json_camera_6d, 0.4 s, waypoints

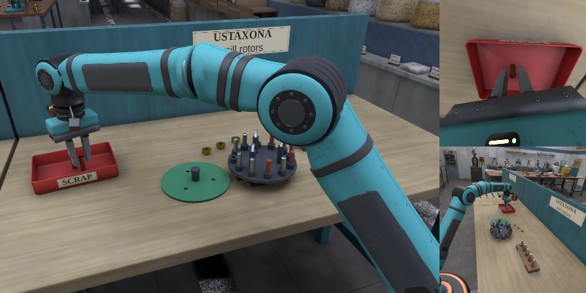R -358 32 874, 0 88 48, -76 32 -57, 22. Base. Camera 1294, 0 -88 -48
{"arm": {"position": [-0.358, 0.032, 0.874], "rotation": [0.652, 0.366, -0.664, -0.758, 0.315, -0.570], "gripper": 0.022}, "base": [0.000, 0.000, 0.000]}

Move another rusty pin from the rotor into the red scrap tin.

{"arm": {"position": [-0.352, 0.011, 0.862], "rotation": [0.652, 0.367, -0.664, -0.758, 0.315, -0.571], "gripper": 0.022}, "base": [0.000, 0.000, 0.000]}
